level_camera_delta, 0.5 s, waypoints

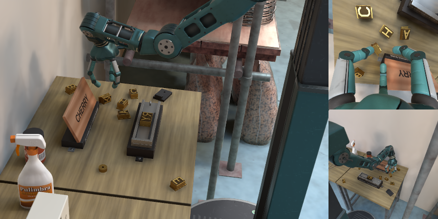R -138 949 1568, 12 98 -12, -29 -8 -95, 52, tips 0 -34 152, 30 17 153, -30 17 153. Camera 1791, 4 56 83, 100 -6 0

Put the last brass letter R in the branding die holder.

R500528500500500500501t500500500i500500500m500500500
